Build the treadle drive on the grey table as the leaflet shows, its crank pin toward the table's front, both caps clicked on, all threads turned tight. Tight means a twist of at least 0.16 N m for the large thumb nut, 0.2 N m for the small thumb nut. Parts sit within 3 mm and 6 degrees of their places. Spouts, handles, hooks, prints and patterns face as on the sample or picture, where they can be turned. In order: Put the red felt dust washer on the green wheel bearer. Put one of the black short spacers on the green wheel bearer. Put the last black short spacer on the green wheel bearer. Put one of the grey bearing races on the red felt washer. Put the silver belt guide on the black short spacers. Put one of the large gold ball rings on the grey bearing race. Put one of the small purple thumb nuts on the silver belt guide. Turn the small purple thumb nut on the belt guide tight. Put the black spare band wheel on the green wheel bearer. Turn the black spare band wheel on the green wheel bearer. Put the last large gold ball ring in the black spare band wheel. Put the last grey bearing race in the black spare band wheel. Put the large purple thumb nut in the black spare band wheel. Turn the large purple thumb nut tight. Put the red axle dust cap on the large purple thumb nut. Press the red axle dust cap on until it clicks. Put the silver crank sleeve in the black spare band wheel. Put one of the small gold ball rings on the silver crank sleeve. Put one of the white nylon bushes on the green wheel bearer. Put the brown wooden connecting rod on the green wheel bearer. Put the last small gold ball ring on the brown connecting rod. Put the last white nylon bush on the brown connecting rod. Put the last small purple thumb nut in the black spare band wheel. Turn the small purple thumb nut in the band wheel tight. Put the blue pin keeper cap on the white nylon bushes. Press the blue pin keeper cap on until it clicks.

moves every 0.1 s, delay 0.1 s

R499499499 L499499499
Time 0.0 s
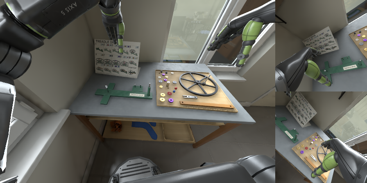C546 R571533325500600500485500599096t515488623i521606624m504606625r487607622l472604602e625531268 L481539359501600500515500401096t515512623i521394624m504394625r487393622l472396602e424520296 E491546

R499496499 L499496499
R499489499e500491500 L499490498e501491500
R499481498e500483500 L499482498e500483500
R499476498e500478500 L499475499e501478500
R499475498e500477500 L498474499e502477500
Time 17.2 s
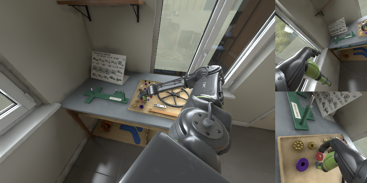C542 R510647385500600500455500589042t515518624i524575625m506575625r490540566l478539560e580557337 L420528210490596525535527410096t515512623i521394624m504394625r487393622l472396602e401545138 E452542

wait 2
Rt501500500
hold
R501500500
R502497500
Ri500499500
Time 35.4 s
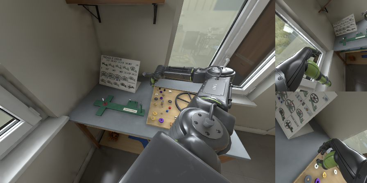C542 R535623410500600499497501600021t515529624i524565625m506565625r490540566l478540560e587555331 L420528210490596525535527410096t515512623i521394624m504394625r487393622l472396602e401545138 E452542

R543499513501513500500e506504493
R537500512501514499500e502502497
R535505512500511499500e500501499
R534512511500507500500
R528522509
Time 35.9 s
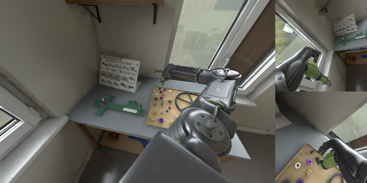C542 R556625417500600500518500598021t515529624i524565625m506565625r490540566l478540560e589557329 L420528210490596525535527410096t515512623i521394624m504394625r487393622l472396602e401545138 E452542

R519529506500501499500
R509526503
R502518501
R500509500
R499502499501500500500
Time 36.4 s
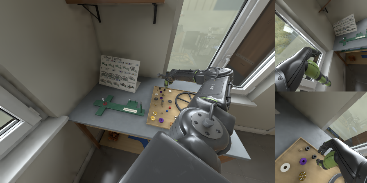C542 R565639421500600499521501598021t515529624i524565625m506565625r490540566l478540560e585556332 L420528210490596525535527410096t515512623i521394624m504394625r487393622l472396602e401545138 E452542

hold
hold
hold
hold
R498499500
R497498500
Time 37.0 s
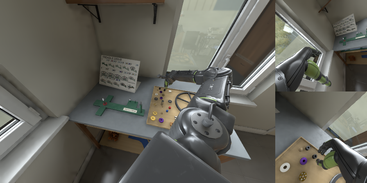C542 R565639421500600500521500598021t515529624i524565625m506565625r490540566l478540560e585556332 L420528210490596525535527410096t515512623i521394624m504394625r487393622l472396602e401545138 E452542

hold
hold
R499499499
hold
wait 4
R497506501
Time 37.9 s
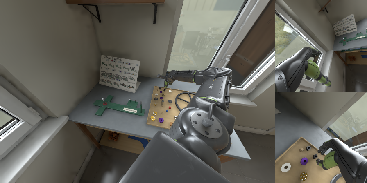C542 R564639420500600500521500598021t515529624i524565625m506565625r490540566l478540560e585556332 L420528210490596525535527410096t515512623i521394624m504394625r487393622l472396602e401545138 E452542

R496513502500500499500
R496515501
R498514500
R499512500
R500508500
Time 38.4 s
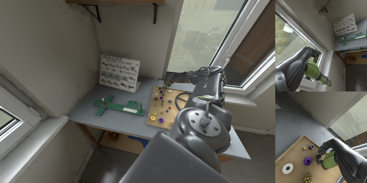C542 R564646421500600500521500598021t515529624i524565625m506565625r490540566l478540560e581557336 L420528210490596525535527410096t515512623i521394624m504394625r487393622l472396602e401545138 E452542

R499503499
hold
hold
Rt500499500
hold
hold
R500500500t501498500
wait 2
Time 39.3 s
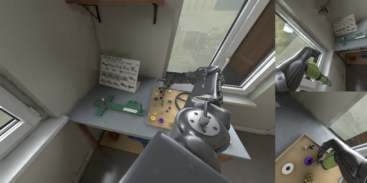C542 R564648421500600500522500598021t515529624i524565625m506565625r490540566l478540560e580557337 L420528210490596525535527410096t515512623i521394624m504394625r487393622l472396602e401545139 E452542

hold
R499499500t500503500i500496500m500495500
R499497500
Rt500504500i500495500m500495500
R500498500t500503500i500495500m500495500
Rt500503500i500495500m500495500
Rt499499500i500495500m500500499
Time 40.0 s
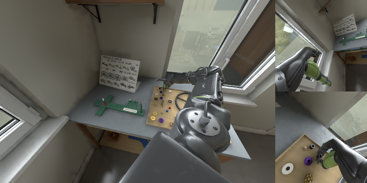C542 R564647421500600500522500598012t516532624i524559625m506559626r490540566l478540560e580557337 L420528210490596525535527410096t515512623i521394624m504394625r487393622l472396602e401545138 E452542

Ri500495500m500501499
Rt500506498i499498499m500496498l501500499
Rt502512497i499497498m500493498r500500497l501500498
Rt502510498i499499499m500495499l501500497
Rt502510498i499497499m500495499r500500497
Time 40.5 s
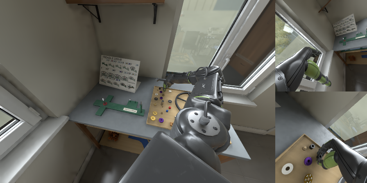C542 R564647421500600500522500598010t515532624i524556625m506558625r490540565l479540559e580557337 L420528210490596525535527410096t515512623i521394624m504394625r487393622l472396602e401545138 E452542

Rt501510497m499495498r500500497l501500497
Ri499495498r500500497
Rm499494497l500500498
Rt500509497r500500497l500500498
R499495500
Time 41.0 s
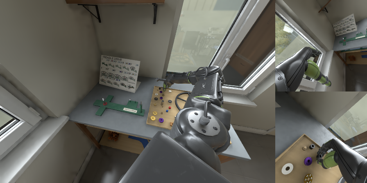C542 R564647421500600500522500598009t516533624i524557625m506557625r490540561l479540555e580557337 L420528210490596525535527410096t515512623i521394624m504394625r487393622l472396602e401545138 E452542

R499489499r500501497l500501498
R499479499
R497471499
R492470495r500501499l500501498
R484475492
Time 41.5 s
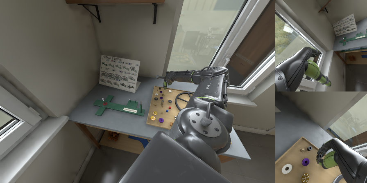C542 R563637421500600500522500598009t516533624i524557625m506557625r490541557l478541553e585556332 L420528210490596525535527410096t515512623i521394624m504394625r487393622l472396602e401545138 E452542

R475484488499496500500t500511497
R468492484499491500500t500509498r499501499
R460496480500490500500
R453497477500490501500r499501499
R450497475499489501500t500510497i499496499r500501499
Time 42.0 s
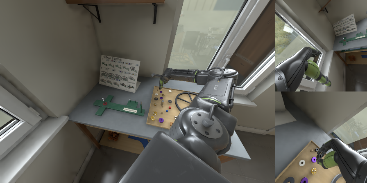C542 R546631412500600500509500600009t516533624i524557625m506557625r490542556l478542551e588556330 L420528210490596525535527410096t515512623i521394624m504394625r487393622l472396602e401545138 E452542

R450497475499489500500
R450497475500490500500
R451497475500490500500
R451497475499490500500t500511497i499495498m500494497
R451497476499490501500
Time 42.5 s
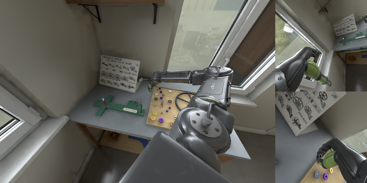C542 R520630398501600500489500599009t515533624i523557625m506557625r490543556l478542551e582556335 L420528210490596525535527410096t515512623i521394624m504394625r487393622l472396602e401545139 E452542

R451497476500490501500
R452497476500490500500
R455497477500491500500
R460497480500491501500e478497514
R470497485499493501500
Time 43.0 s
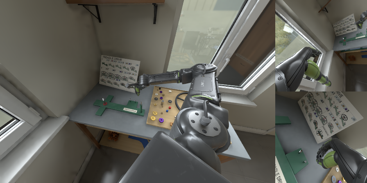C542 R496629386500600500473500596009t515533624i523557625m506557625r490543556l478542551e573556341 L420528210490596525535527410096t515512623i521394624m504394625r487393622l472396602e401545139 E452542

R480497490499496500500
R491499494500498500500
hold
hold
hold
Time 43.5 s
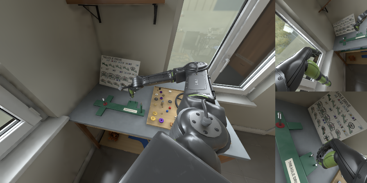C542 R487628381500600500466500594009t515533624i523557625m506557625r490543556l478542551e568556344 L420528210490596525535527410096t515512623i521394624m504394625r487393622l472396602e401546138 E452542

R500500500
hold
hold
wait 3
R495502500500500499500
R491505499501500498500t499511497
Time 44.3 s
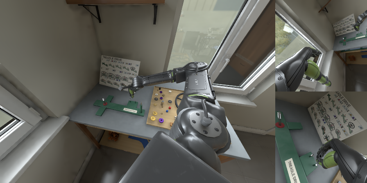C542 R486629381500600500466500594009t515533624i523557625m506557625r490543556l478542551e567556345 L420528210490596525535527410096t515512623i521394624m504394625r487393622l472396602e401546138 E452542

R489507499501500498500
R490507499501500498500
R495507500
R499507500
R500505501
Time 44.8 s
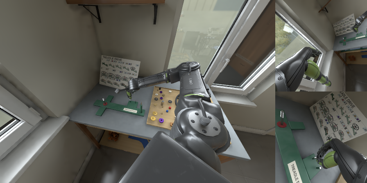C542 R482633381503600501466500594009t514533624i523556625m506557625r490543556l478542551e562557347 L420528210490596525535527410096t515512623i521394624m504394625r487393622l472396602e402546138 E452542

R500502502
R501500501t500512496m500493497
R502500500
Rt501513496
R501500499
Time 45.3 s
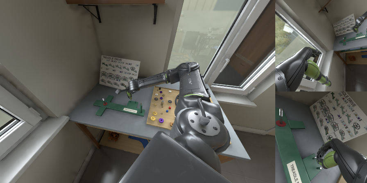C542 R483634381503600501466500594009t514533624i523556625m506557625r490543556l478542551e561557347 L420528210490596525535527410096t515512623i521394624m504394625r487393622l472396602e401546138 E452542

hold
R500500499m500492497
R499500499t501513496
R498500500i499495498m500492496
hold
R500500501
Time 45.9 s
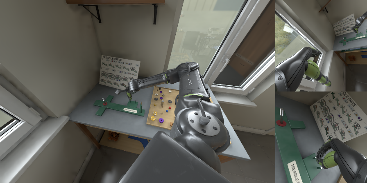C542 R482635381503600501466500594009t515533624i523557625m506557625r490543556l478542551e561557347 L420528210490596525535527410096t515512623i521394624m504394625r487393622l472396602e401546138 E452542

hold
R501500501
hold
R501500500
R500501499
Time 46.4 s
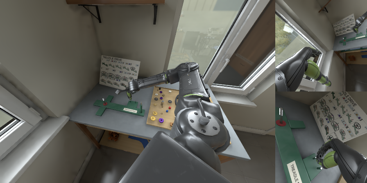C542 R482635382503600501466500594009t515533624i523556625m507557625r490543556l478542551e561557348 L420528210490596525535527410096t515512623i521394624m504394625r487393622l472396602e401546138 E452542

R500502499
hold
hold
hold
R500504499
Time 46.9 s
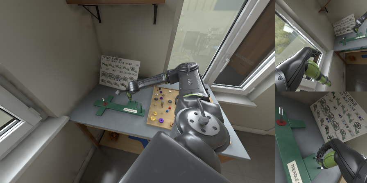C542 R483636381503600501466500594009t515533624i523556625m507557625r490543556l478542551e561558347 L420528210490596525535527410096t515512623i521394624m504394625r487393622l472396602e401546138 E452542

R500510499
R500515500e492502503
R500517500
R500513500
R501509499
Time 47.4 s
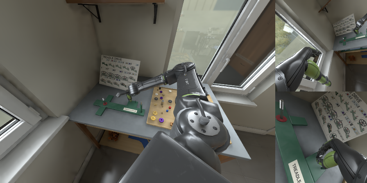C542 R482642381503600501466500594009t515533624i523556625m507557625r490543556l478542551e558558348 L420527210490596525535527410096t515512623i521394624m504394625r487393622l472396602e401545139 E452542

hold
hold
hold
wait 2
R501499500
hold
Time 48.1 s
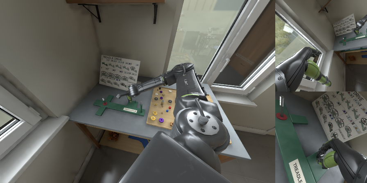C542 R483644381503600501466500594009t515533624i523556625m507557625r490543556l478542551e557559348 L420527210490596525535527410096t515512623i521394624m504394625r487393622l472396602e401545139 E452542

hold
Rt501511497i500497499m499494497
Rt500504499i500499500m500498499
Rt500499500i500501500m500501500
Rt500497500i499503500m500503500
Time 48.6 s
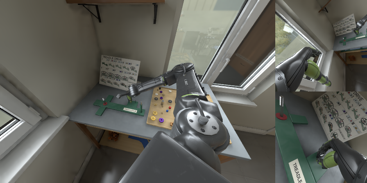C542 R483644381503600501466500594011t515532624i524557625m507558625r490543556l478542551e558559348 L420527210490596525535527410096t515512623i521394624m504394625r487393622l472396602e401545139 E452542

Rt500495500i500505500m500505500
Rt500494500i500508500m500508500r500498504l500499504
Rt500497500i500507500r500499504l500499503
Ri500504500m500504500r500498507l501498506
Rt500501500m500501500l500500503
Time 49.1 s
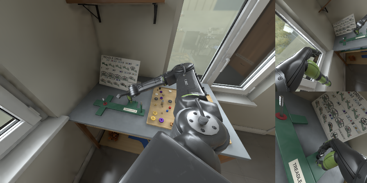C542 R483644381503600501466500594025t515526624i524566625m506566625r490541559l478540554e558559348 L420527210490596525535527410096t515512623i521394624m504394625r487393622l472396602e401545139 E452542

Rr500500504l500500503
R500498500r500500502l500500502
R500491500r500500502
R500482500r500500502
R500470500r500500502l501500501
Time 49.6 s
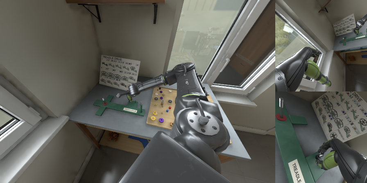C542 R483640381503600501466500594024t515527624i524566625m507566625r490541565l478540558e559558348 L420527210490596525535527410096t515512623i521394624m504394625r487393622l472396602e401545139 E452542

R500460500
R501454504
R502453508l500499501
R504456514
R505461518499498500500e507490496
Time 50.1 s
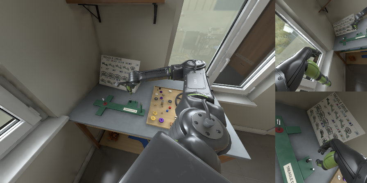C542 R483619384503600501465500594024t515527624i524566625m507566625r490541566l479539559e564554346 L420527210490596525535527410096t515512623i521394624m504394625r487393622l472396602e401545139 E452542

R506469520499492500500e507491496
R506476520500486500500
R507481520500483501500
R507482522500483501500
R508484525500483500500
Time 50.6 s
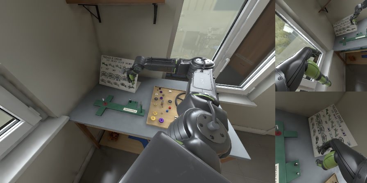C542 R487604395502600500446501584024t515527624i524566625m507566625r490541566l478539560e569551344 L420528210490596525535527410096t515512623i521394624m504394625r487393622l472396602e401545138 E452542

R508485527500483500500
R509486529500483500500
R510487530500484500500
R509488529500485500500
R507489524500486500500
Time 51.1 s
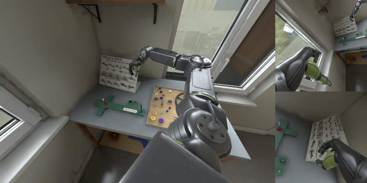C542 R492596412501600500421501561024t515527624i524566625m507566625r490541566l478539560e565549346 L420528210490596525535527410096t515512623i521394624m504394625r487393622l472396602e401545138 E452542

R506491518500489500500
R504493511500493500500
R502496505
hold
hold
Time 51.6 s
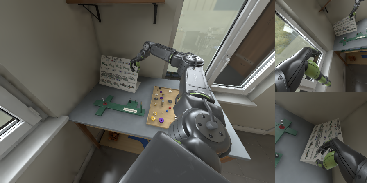C542 R493594418500600500414501552024t515527624i524566625m507566625r490541566l478539560e560549348 L420528210490596525535527410096t515512623i521394624m504394625r487393622l472396602e401545138 E452542

hold
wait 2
B496495500
B488485500
B480474500
B473466500
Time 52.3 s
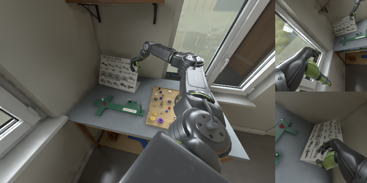C542 R494593418501600500415501552024t515527624i524566625m507566625r490541566l478539560e565549348 L420528210491596525535526410096t515512623i521394624m504394625r487393622l472396602e406545139 E452542

B468459500
B464454500
B462451501
B463452501
B465455500
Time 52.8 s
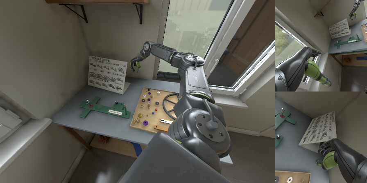C542 R493594418500600500415500552024t515527624i524566625m507566625r490541566l478539560e560549347 L420528210490596525535527410096t515512623i521394624m504394625r487393622l472396602e401545138 E452542

B468460500
B473466500
B480474500
B488485500
hold
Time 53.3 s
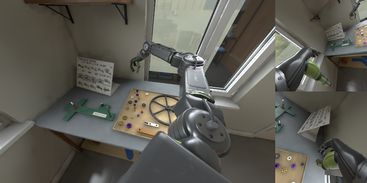C542 R492593418500600500415500552024t515527624i524566625m507566625r490541566l478539560e558549347 L419527210489596525535527410096t515512623i521394624m504394625r487393622l472396602e400546137 E452542

hold
hold
hold
hold
hold
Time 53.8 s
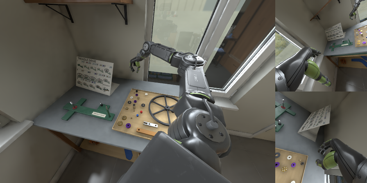C542 R494593418501600500415501552024t515527624i524566625m507566625r490541566l478539560e561549348 L420528210490596525535527410096t515512623i521394624m504394625r487393622l472396602e402545139 E452542

hold
hold
hold
R499506499t500501500
R500516499t500506499i500498500m500498500r500500499l501500499
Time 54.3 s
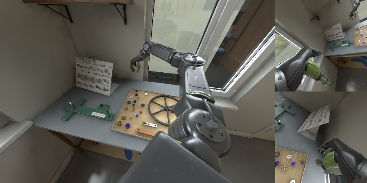C542 R493594418500600500415500552024t515527624i524566625m507566625r490541566l478539560e560549348 L420528210490596525535527410096t515512623i521394624m504394625r487393622l472396602e401545138 E452542

R501527499t500501500i500501500m499500500r500499500l501500500
R501534499t500505499i500498500m500497500r500500499l500500499
R501541499t500498500i500499500m500499500r500500501l500500501
R501545500501500500500i500499500
R500546499m500501500
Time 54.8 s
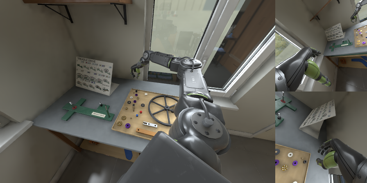C542 R493613418500600499415501552019t515531624i524564625m506564625r490540566l479539559e559555348 L420528210490596525535527410096t515512623i521394624m504394625r487393622l472396602e401545138 E452542

R500546499
R501541499r500500499e491511502
R501534499501499500500
R501524500
R500517499
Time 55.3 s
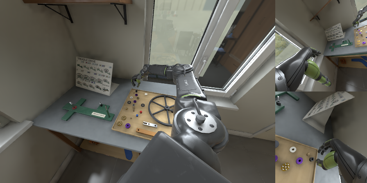C542 R494634418500600500414500552021t515529624i524565625m506565625r490540566l479539560e555561349 L420528210490596525535527410096t515512623i521394624m504394625r487393622l472396602e401545138 E452542

R500507499
hold
hold
hold
R500499499
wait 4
R502505496
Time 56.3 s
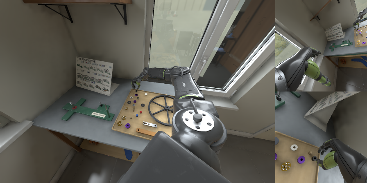C542 R494639418500600501414500552021t515529624i524565625m506565625r490540566l479539560e554564349 L420528210490596525535527410096t515512623i521394624m504394625r487393622l472396602e401545138 E452542

R503512493499500500500
R502515494
R501515497
R500513499
R500509499
